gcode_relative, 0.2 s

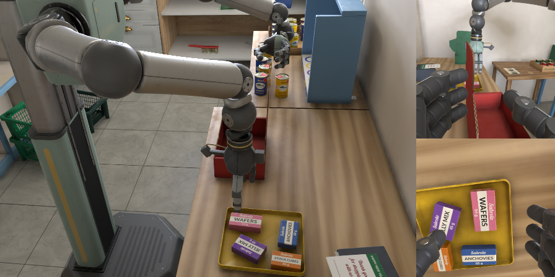R 524 -313 928, 1 0 -100, 8 100 0, 91, tips 0 -55 145, 23 54 147, 0 54 147, -23 54 147. L 589 186 1065, -23 -97 1, -97 23 -1, 39, tips 0 29 145, 23 -28 146, 0 -28 147, -23 -28 147. Base. Camera 573 -1073 1642, -13 80 -58, 99 13 -5

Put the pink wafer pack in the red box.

T1 G91 G1 X10.6 Y0.0 Z-23.7 A0.0 B0.0 C0.0 S77.6
T1 M100 (thumb) 0.0 6.9 0.0
T1 M100 (index) 0.0 -6.2 0.0
T1 M100 (middle) 0.0 -6.8 0.0
T1 M100 (ring) 0.0 -6.3 0.0
T2 G91 G1 X0.0 Y0.0 Z0.0 A0.0 B0.0 C0.0 S39.6
